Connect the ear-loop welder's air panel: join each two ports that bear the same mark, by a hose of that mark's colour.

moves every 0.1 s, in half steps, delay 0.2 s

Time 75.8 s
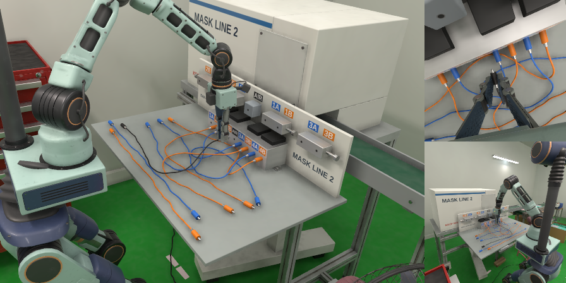C529 R517654554507600504548500412012e439537542

hold
hold
hold
R513502497
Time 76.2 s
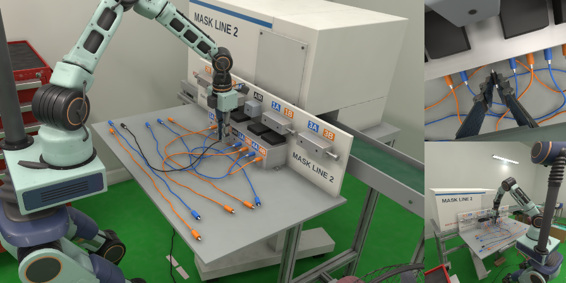C529 R517657558507600505553500415012e440538543

R523504497
R524504501
R519500508
R520498513500500498500
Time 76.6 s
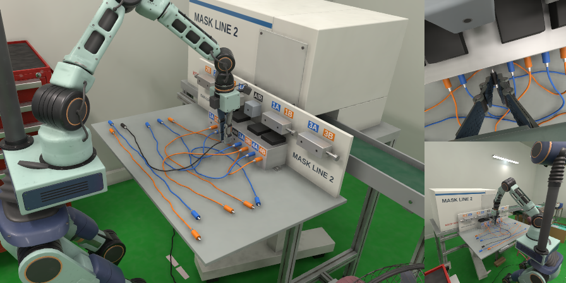C529 R521657557507600505553500415012e443540543

R527496516503500495500
R534496520504500493500
R539494525504500491500
R539494525507500489500
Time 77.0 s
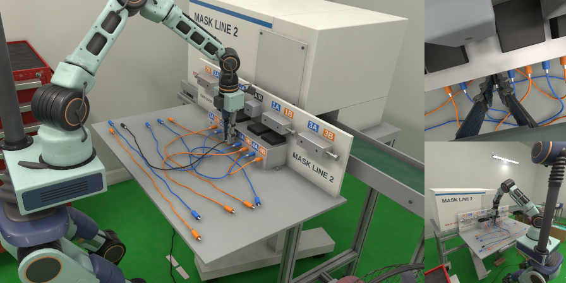C529 R523657558506600505553501415012e445542544

R531494519507500489500
R522496513504500491500
R511498507503500495500
R502500500501500496500
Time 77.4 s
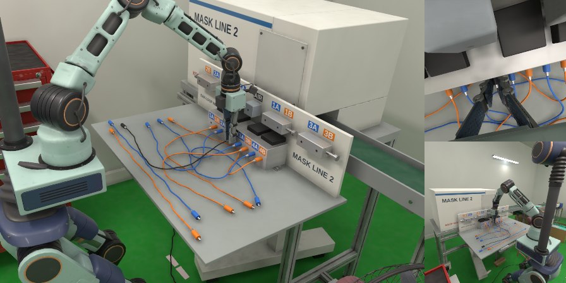C529 R524657559506600504553500415012e446543544

R495502497500500498500
R493502494
hold
hold
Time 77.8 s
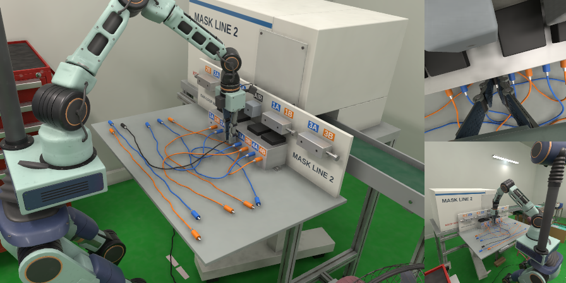C529 R524657559507600504553500415012e445542544

R495500495498500502517
hold
hold
R498500500
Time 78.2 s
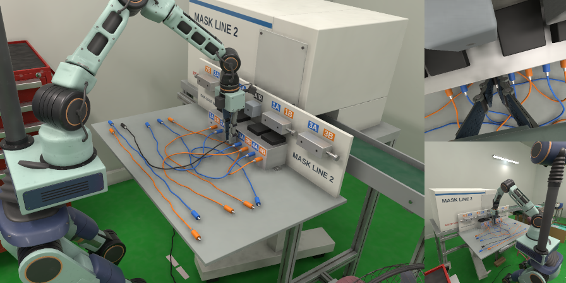C529 R523657559507600504553500415016e445541544

hold
hold
R500486500500498500500
R500464498500494500500
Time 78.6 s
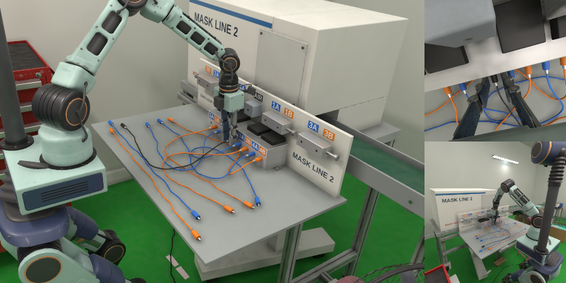C529 R523657558507600504553500415029e444541544

R485448503500486500500
R458450513502478500500e457462480
R434462522500470500500
R418484529500466500500
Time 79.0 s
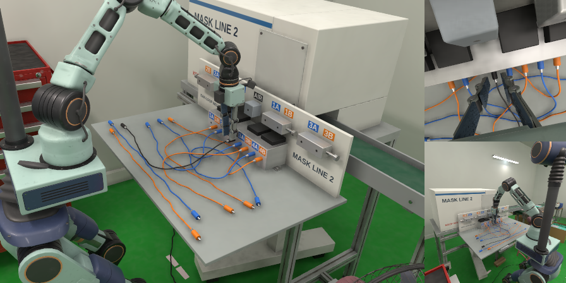C529 R520649559507600505560500420030e439535540

R409496531500464500500
R407500532500464500500
R406500534500466502500
R409500533498466502500
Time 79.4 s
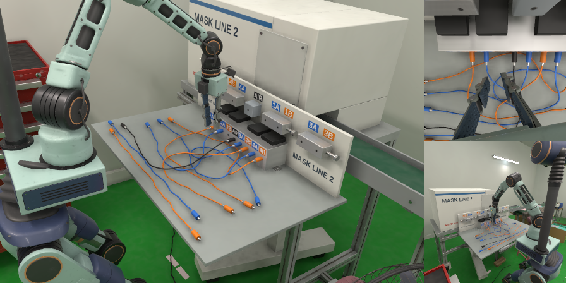C529 R502646565506600507578500438030e428527534

R409500533498464500500
R409500533500464500500
R409500533500464502500e465486482
R409500533500466502500e467490484
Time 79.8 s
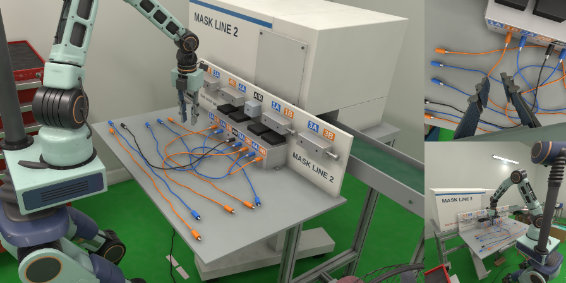C529 R484646572505600507591499458030e421523530

R406500534500464502500e471490483
R409500531500464502500e477490485
R409500531500466502500e478492487
R407500532502466502500e478494489
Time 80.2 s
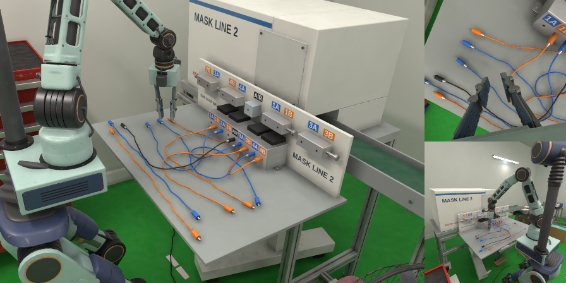C529 R464646579502600508599499484030e413521526

R409502533502464500500
R409506533500464500500
R411508533500466502500
R409512533500464502500
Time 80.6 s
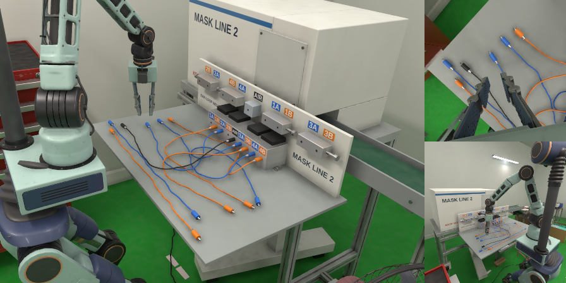C529 R441646587499600509599499515030e407519524

R411516531500464500500
R415518532500466500500
R426518527502472502500
R447516519502480502500
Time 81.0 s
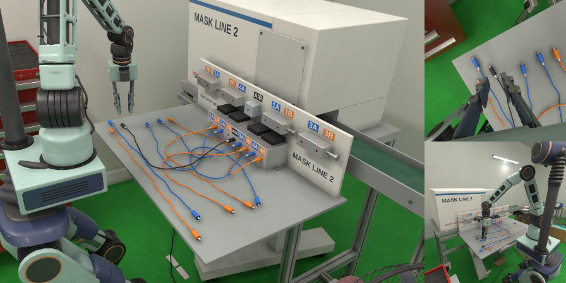C529 R424649593498600508592499538030e404520526

R469508511500488502500
R487502505500494500500
hold
hold
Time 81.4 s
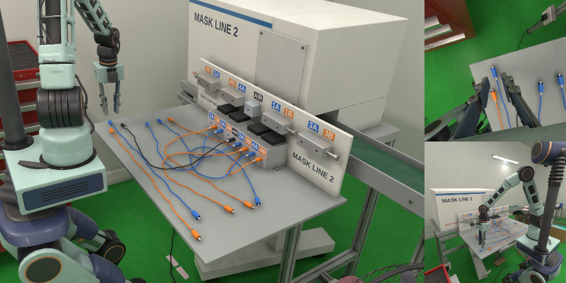C529 R412652598496600507585500553030e401522530

hold
R502518500
R502534500
R502546500e495518530
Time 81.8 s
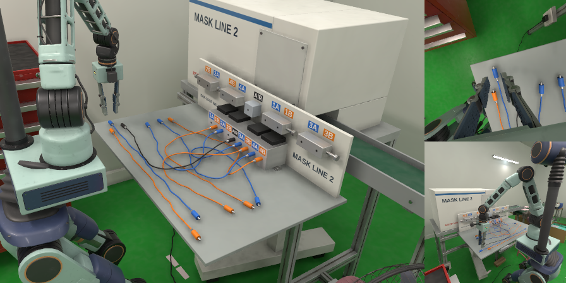C529 R412652598496600507584500553030e401522530

R502546500e495518530
R500540498e498516526
R500528498
R500514500
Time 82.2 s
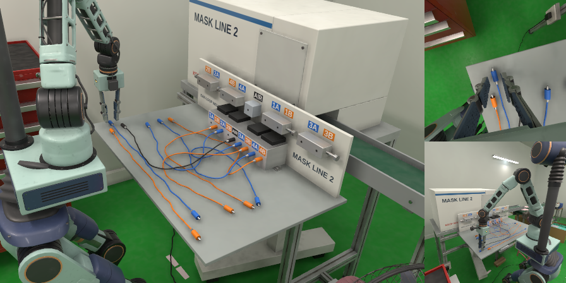C529 R412662598496600507585500553030e400527537

hold
hold
R500500500500502500470
hold
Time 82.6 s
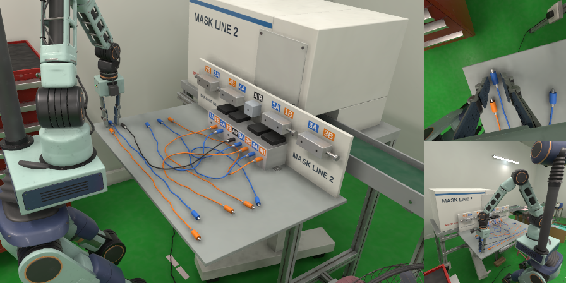C529 R412664598496600507585500553030e400527539

hold
hold
hold
hold
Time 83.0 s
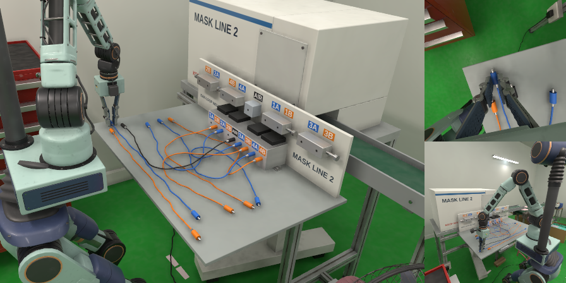C529 R412664598496600507585500553013e400527539

hold
hold
hold
hold
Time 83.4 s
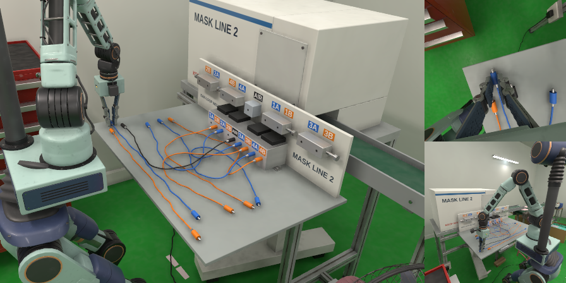C529 R412664598496600507585500553012e400527539

R502474500500504500500
R508448502500512500500
R531440507500524500500
R557446513500534502500
R570452516500536502500
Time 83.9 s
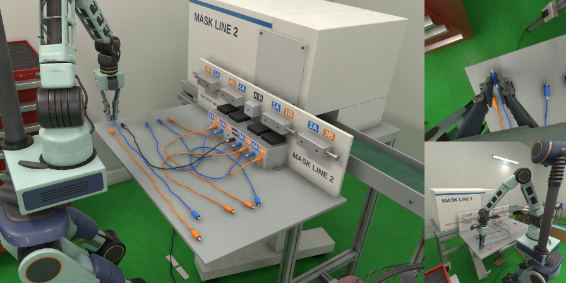C529 R415656598497600508590499544012e400524533

R575460515500538500500
R575464515500538498500
R575470513500538500500e505504507
R576474507500538500500
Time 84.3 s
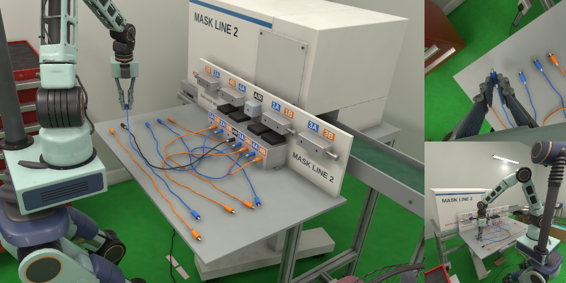C529 R431646602498600509599500517012e404523532

R575482502500538500500
R577490495500538498500
R578496489500538498500
R579502485500538500500
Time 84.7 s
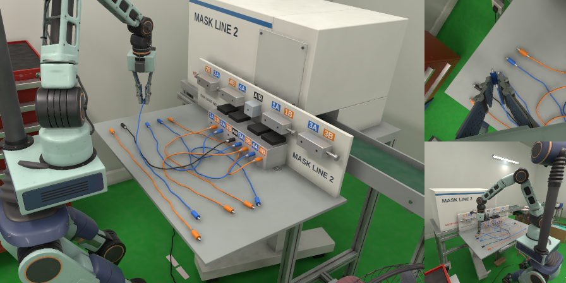C529 R448642602501600509599500487012e406525534

R580508479500538500500
R579512477500536498500
R579512477500538498500
R579514475500538500500
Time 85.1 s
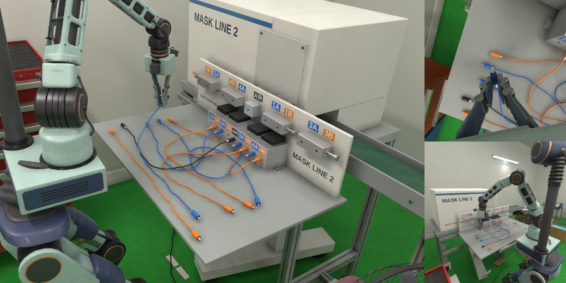C529 R463643598503600508593501463012e410526537

R579516475500538500500e524522528
R579518477500538498500e524526532
R574526480500538498500
R569536485500536500500
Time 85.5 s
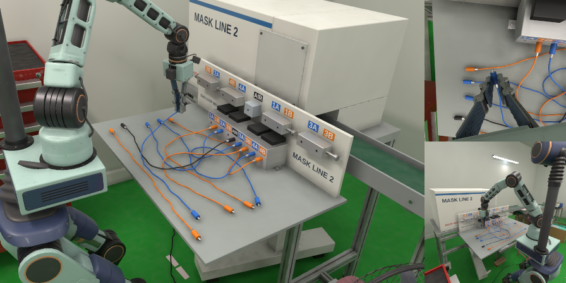C529 R482647592505600507576500435012e417532544

R562542489500534500500
R547536492500528498500
R532526495500520498500
R515514499
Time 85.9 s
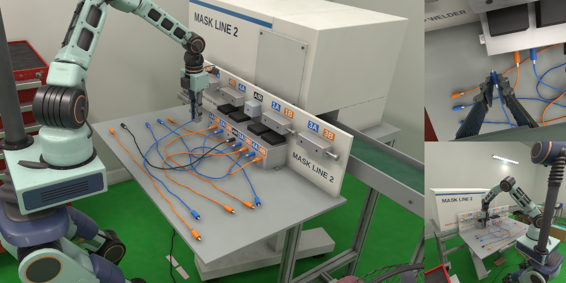C529 R496655590507600505557500418012e425539551

hold
hold
hold
R513502497
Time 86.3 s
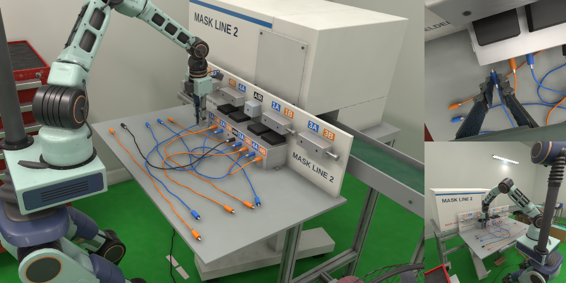C529 R497657590507600505554500416012e426541552

R525504497
R524502501
R517500508
R520498513502500498500
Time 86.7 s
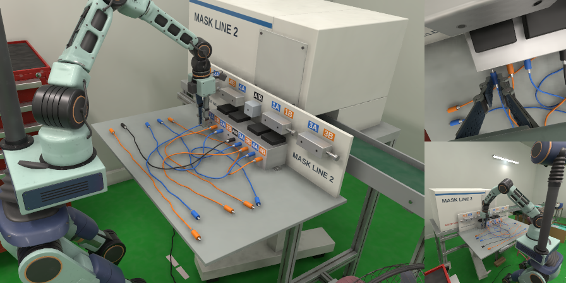C529 R501657589507600505554500416012e429542553

R527496516503502495500
R534496522504500493500
R541494526507500489500
hold
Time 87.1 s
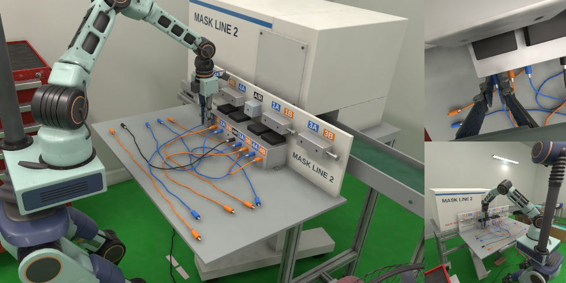C529 R503657590506600504553500415012e430544554

hold
R522496513506500493500
R511498507503500495500
R502498500503500497500e490496500
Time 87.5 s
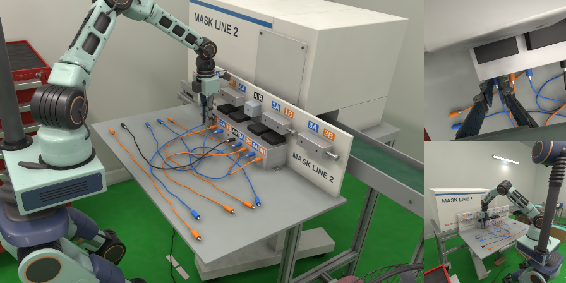C529 R504657591506600504553500415012e431545554

R495500495500500498500
R495500495500500500500
R495500495
hold
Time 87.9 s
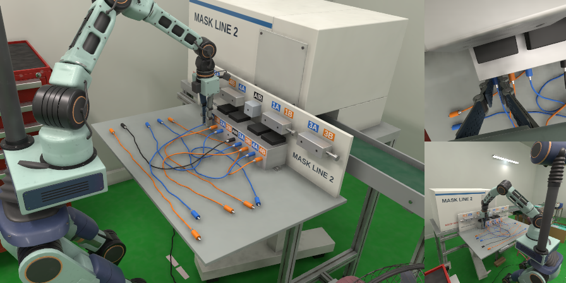C529 R504657591507600505554500416012e430544554

hold
R495500495498500502518
hold
R495500495
hold
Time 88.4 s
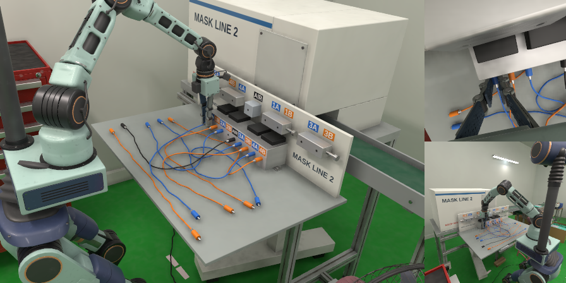C529 R503657591506600504554500416017e430544554

hold
hold
R500486500500502500500
R498462500500506498500
R496448481502514498500
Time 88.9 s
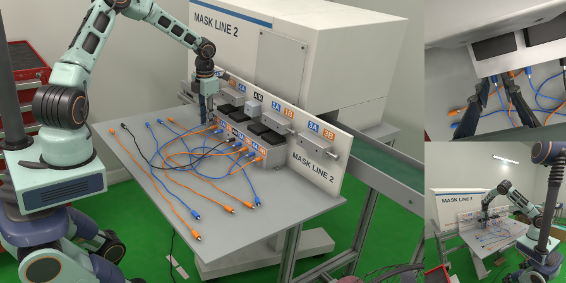C529 R503657590506600504554500416030e430544554

R493450447500522500500
R496464417500528500500
R495484403500532500500
R495496394500534500500e485470468
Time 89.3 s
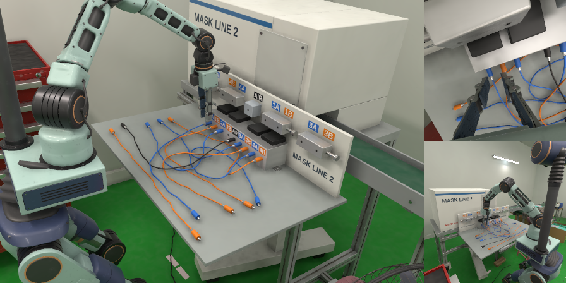C529 R502647583508600504542500409030e425535547

R495500392500534500500
R496500390498534500500
R496500390498534502500
R495500392498532502500
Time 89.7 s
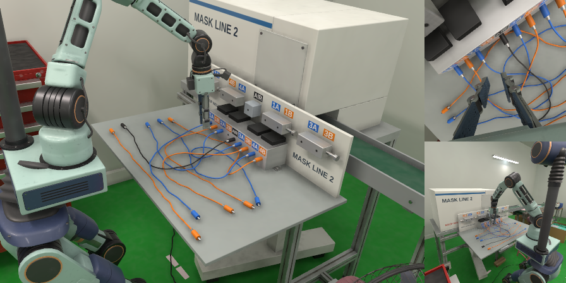C529 R501646559509600503518501402030e422529539

R496500390498532500500
R496500390498534500500e501486476
R495500392498534502500e505490479
R497500393498534502500e507490477
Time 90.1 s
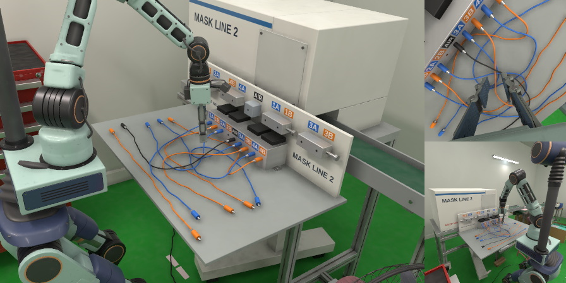C529 R499646535509600500493501400030e422524531

R496500390498532500500e511492478
R495500392498532500500e515492479
R495500392498534500500e518496482
R496500390498534500500e524498483
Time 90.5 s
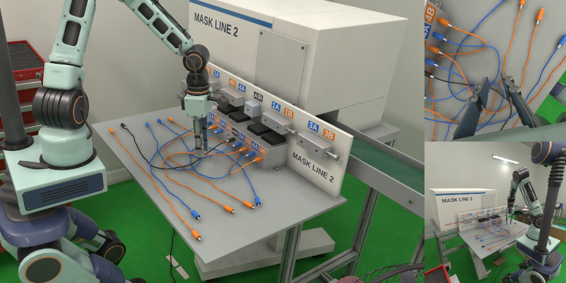C529 R498646512508600498468501405030e425521525

R495500392500532500500e528500484
R495502392500532500500e536504485
R496504390498534502500e542508485
R495506392498534502500e549510484
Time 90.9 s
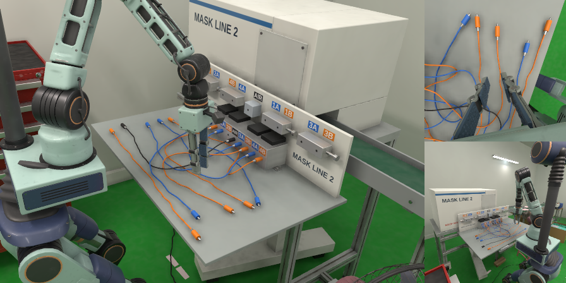C529 R497646488508600496445501417030e431521520

R495510392498532500500e555514482
R495516392498532500500
R496520397498532500500
R497520411498528500500
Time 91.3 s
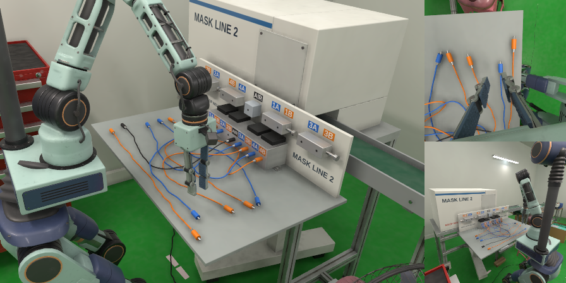C529 R496647467506600495428501431030e440523517

R496516436498520500500
R496510462498512500500
R501504486498506500500
hold
